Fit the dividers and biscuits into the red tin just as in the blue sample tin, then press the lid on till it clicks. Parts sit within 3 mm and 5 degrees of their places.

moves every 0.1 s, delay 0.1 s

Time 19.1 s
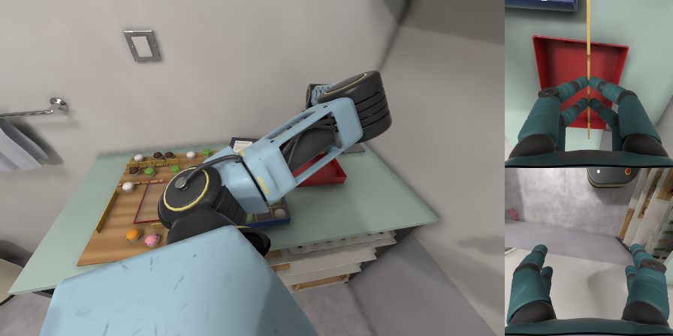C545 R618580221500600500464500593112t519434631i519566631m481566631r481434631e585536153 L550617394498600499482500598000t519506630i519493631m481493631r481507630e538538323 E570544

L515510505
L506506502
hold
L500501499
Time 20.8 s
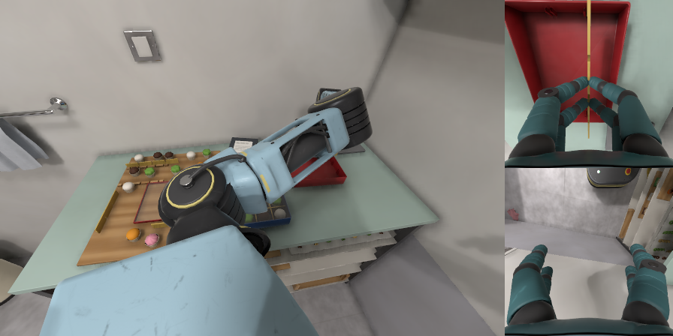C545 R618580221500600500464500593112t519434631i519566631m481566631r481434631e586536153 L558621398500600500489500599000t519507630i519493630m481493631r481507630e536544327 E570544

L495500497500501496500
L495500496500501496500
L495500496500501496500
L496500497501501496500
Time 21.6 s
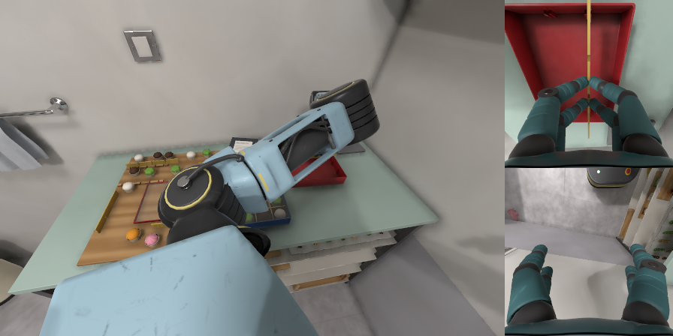C545 R618580221500600500464500593112t519434631i519566631m481566631r481434631e586536153 L557622396507600501491500600000t519507630i519493630m481493631r481507630e537541325 E570544

L498506499
L497506499
L498506499499500503500
L500507499499500506500
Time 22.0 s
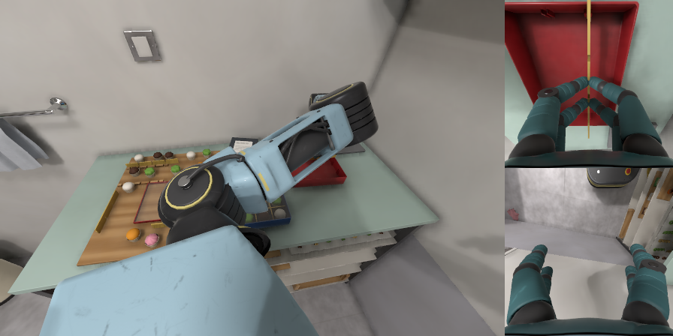C545 R618580221500600500464500593112t519434631i519566631m481566631r481434631e586536153 L556624396507600501491500600000t519507630i519493630m481493631r481507630e537542326 E570544

L500506499499500506500
L500504499500500504500
hold
L499500499
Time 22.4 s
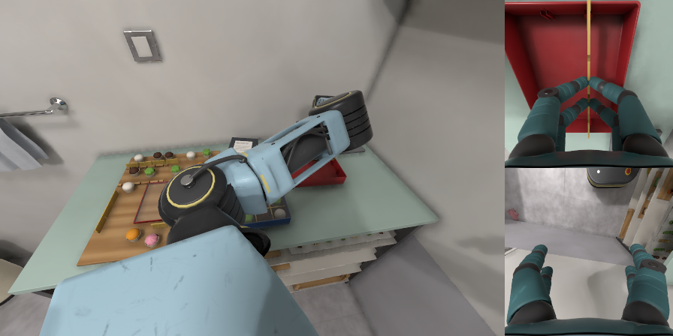C545 R618580221500600500464500593112t519434631i519566631m481566631r481434631e585536152 L556626396501600500491500600000t519507630i519493630m481493631r481507630e537545326 E570544

hold
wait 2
L499501500
L499503500500499500500
L499505499
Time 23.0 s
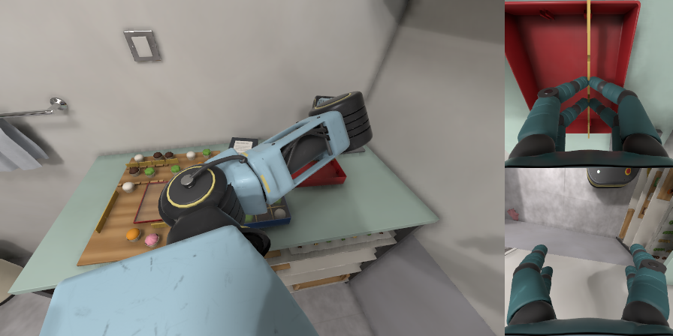C545 R618580221500600500464500593112t519434631i519566631m481566631r481434631e585536153 L556627396500600500491500600000t519507630i519493630m481493631r481507630e537546326 E570544

L499508499
L499510499
L499512499
L499512499
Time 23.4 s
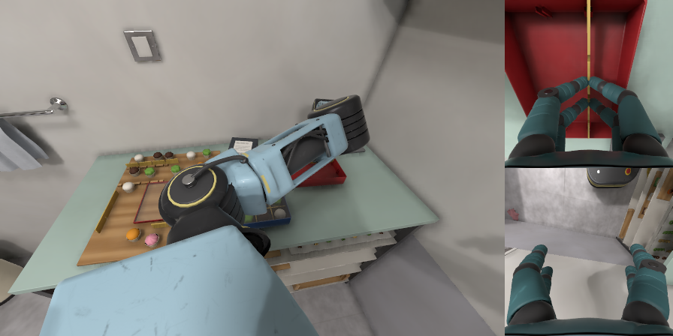C545 R618580221500600500464500593112t519434631i519566631m481566631r481434631e586536153 L557630396500600500490500599000t519507630i519493630m481493631r481507630e537547327 E570544

L499512499
L499510499
hold
L499503499
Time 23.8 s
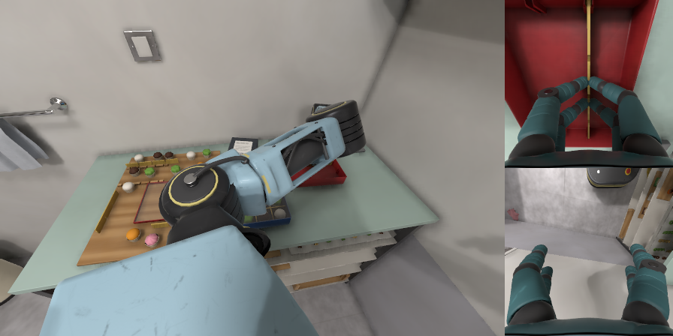C545 R618580221500600500464500593112t519434631i519566631m481566631r481434631e586536153 L557633396500600500490500599000t519507630i519493630m481493631r481507630e537550328 E570544

hold
hold
hold
Lt500496498i500508497m500508497r500493497
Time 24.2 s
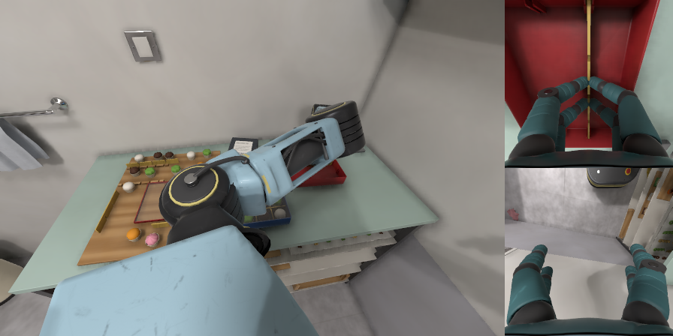C544 R618580222500600500464500593112t519434631i519566631m481566631r481434631e586536153 L557633397500600500490500599000t519507630i519493630m481493630r481507630e537550328 E570544

Lt500501500i500500501m500500501r500501500
Lt500502500i500498500m500498500r500502500
Lt500504500i500496500m500496500r500504500
Lt500504500i500496499m500496499r500504500
hold
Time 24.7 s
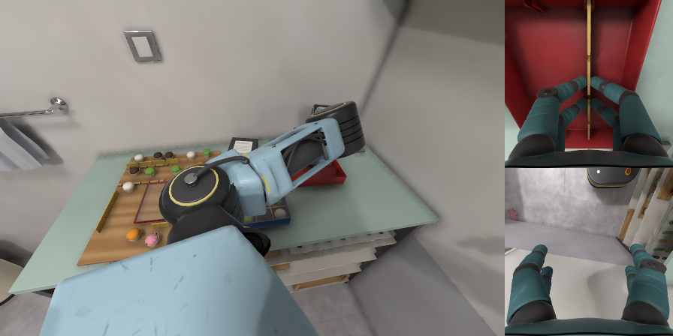C545 R618580221500600500464500593112t519434631i519566631m481566631r481434631e586536153 L557634396500600500490500599002t519509630i519491631m481491631r481509631e537551328 E570544

Lt500502500i500498500m500497500
Lt500502500i500498500r500502500
L499498499
L499497500
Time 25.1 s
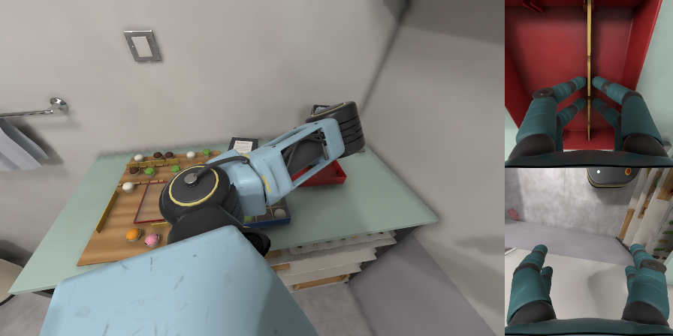C545 R618580221500600500464500593112t519434631i519566631m481566631r481434631e586536153 L557634396500600500490500599009t519513631i519488630m481487631r481513631e537551328 E570544

L499490500i500499500m500499500
L499480499
L496469498
L493460498
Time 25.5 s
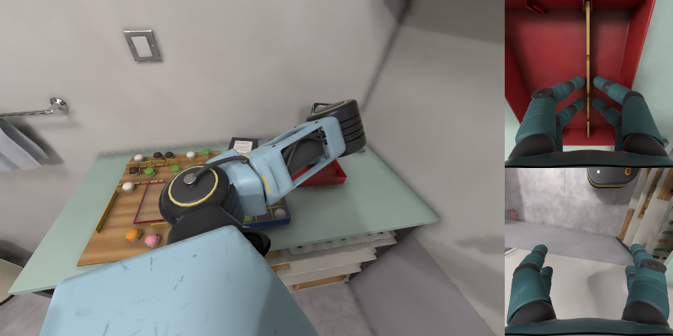C545 R618580221500600500464500593112t519434631i519566631m481566631r481434631e586536152 L556632397500600500490500599011t519514631i519486630m481487631r481514631e537549327 E570544

L480459499
L462464500500500501500i500500501
L443471500
L427477500e488467501
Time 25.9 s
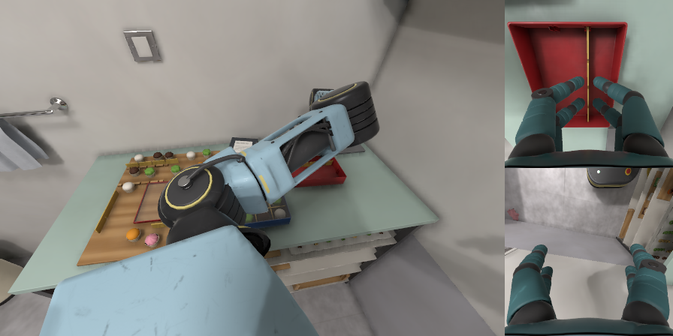C545 R618580221500600500464500593112t519434631i519566631m481566631r481434631e585536153 L551619397501600500490500599011t519514631i519486630m481486631r481514631e537540325 E570544

L419482499499499501500
L415485499
L415488499499499501500
L415491500500499501500
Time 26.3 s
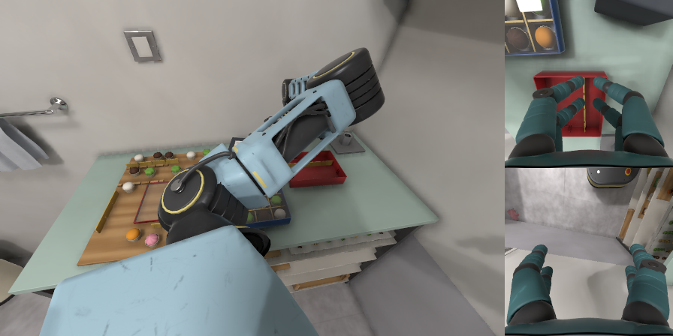C545 R618580221500600500464500593112t519434631i519566631m481566631r481434631e586536153 L527612397501600500489500599011t519514631i519486631m481486631r481514631e533529325 E570544

L413495499
L411497499500499501500
L410499499
L411499499500499501500
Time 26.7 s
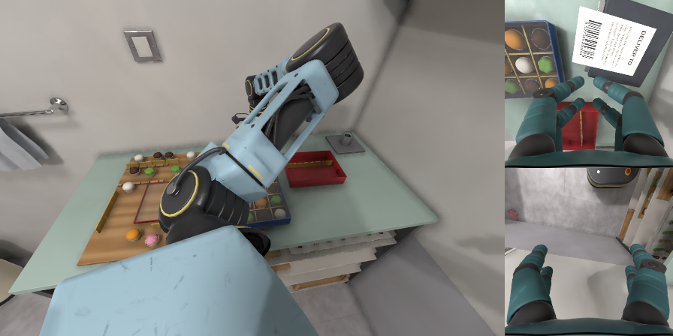C545 R618580221500600500464500593112t519434631i519566631m481566631r481434631e586536153 L498610396501600500488500599011t519514631i519486631m481486631r481514631e524524331 E570544

L412500499500499501500
L413500499500499501500
L412500499500499501500
L411501500
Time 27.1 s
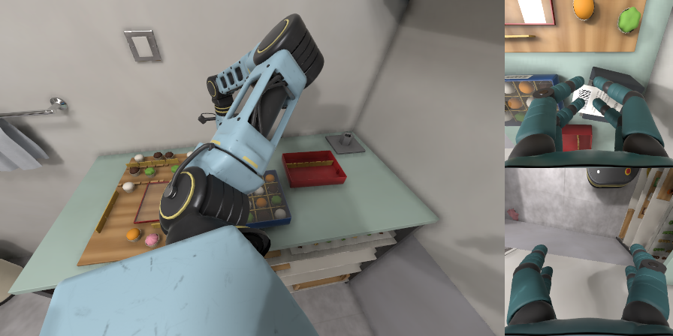C545 R618580221500600500464500593112t519434631i519566631m481566631r481434631e586536153 L470610396501600500487500599011t519514631i519486631m481486631r481514631e510522340 E570544

L411502499500499501500
L411504499
L412504499501499501500
L413504499501499501500
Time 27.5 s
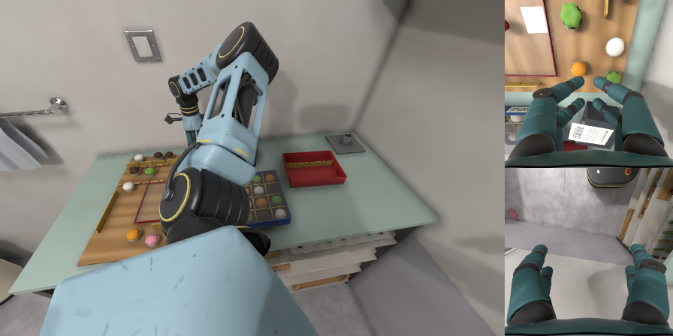C545 R618580221500600500464500593112t519434631i519566631m481566631r481434631e586536153 L441610396501600499486501599011t519514631i519486631m481486631r481514631e492526349 E570544

L412504499
L411505499501499502500
L415507499501499502500
L425509499501499502500
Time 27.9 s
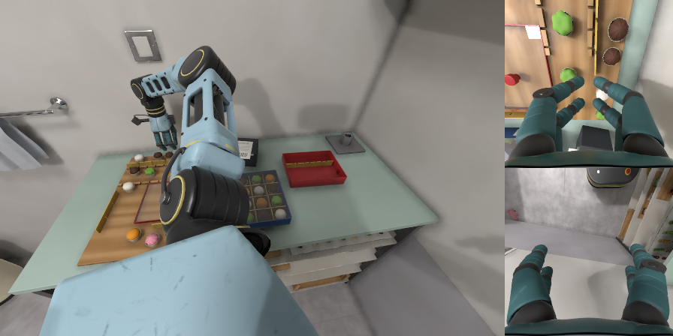C545 R618580221500600500464500593112t519434631i519566631m481566631r481434631e586536153 L412612396501600499485501599011t519514631i519486631m481486631r481514631e471537352 E570544

L445512499501500501500
L468515499
L485514499
L494510499
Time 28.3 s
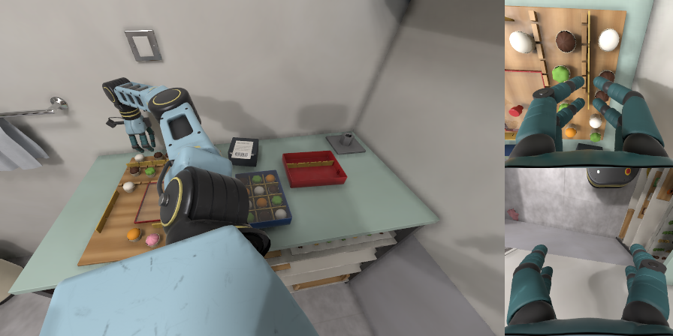C545 R618580221500600500464500593112t519434631i519566631m481566631r481434631e587537153 L392615396499600499484501599011t519514631i519486631m481486631r481514631e452555349 E570544

hold
hold
hold
hold
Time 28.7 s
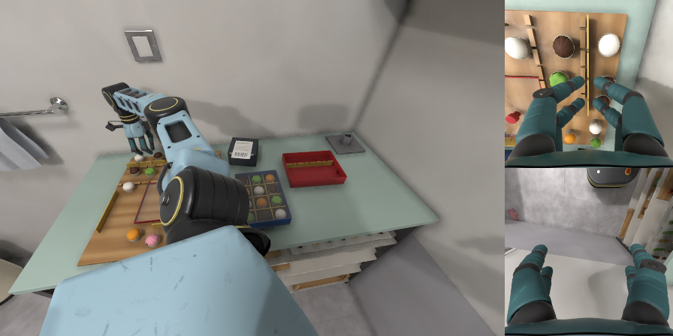C545 R618580221500600500464500593112t519434631i519566631m481566631r481434631e586536153 L390618396499600500484500599011t519514631i519486631m481486631r481514631e450557347 E570544

L502502499t500499500i500504499m500502500r500498500
L504505499500500499500t500496499i500509497m500507498r500492498
L507511499t500499500i500503499m500502500r500498500
L507517498t500495498i500508497m500507497r500493497
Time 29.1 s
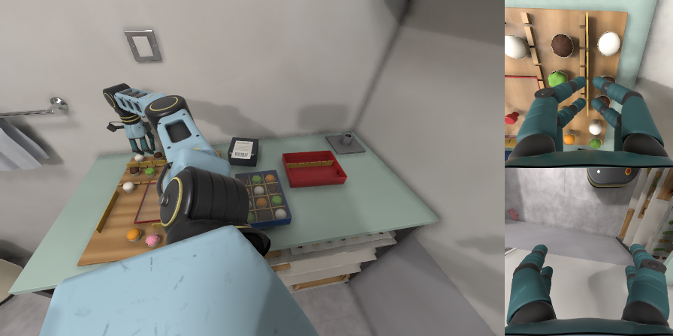C545 R618580221500600500464500593112t519434631i519566631m481566631r481434631e586536153 L391619396500600500484500599005t519512630i519491630m481489630r481510630e450557348 E570544

L506524498t500499500i500501500m500501500r500499500
L503528498t500496499i500506498m500507498r500493498
L501527499t500502501i500498501m500499501r500501501
L500522499t500502502i500495502m500496502r500504502
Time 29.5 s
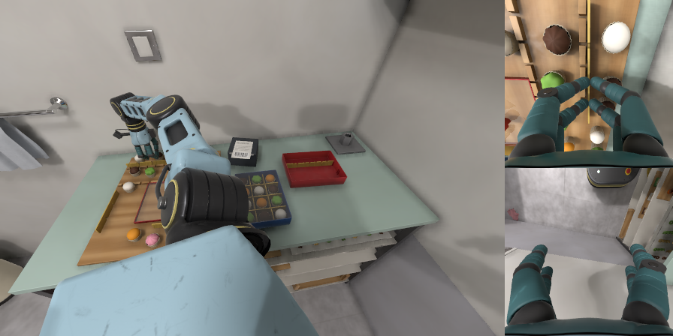C545 R618580221500600500464500593112t519434631i519566631m481566631r481434631e586536153 L393627396500600500484500599000t519509630i519494629m481493629r481507629e451557348 E570544

L499515499
Lt500501501
Li500498501
hold
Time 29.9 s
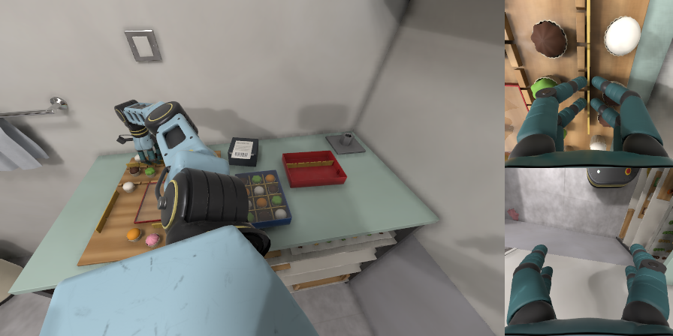C545 R618580221500600500464500593112t519434631i519566631m481566631r481434631e587536153 L393632396500600500484500599006t519512631i519490631m481489631r481511631e450561347 E570544

hold
L500500499t500494500i500505500m500505500r500495500
L501501499
Lt500494500i500506500m500505500r500495500
L501500499t500498499i500502499m500502499r500498499
Lt500495497i500509496m500508496r500492496
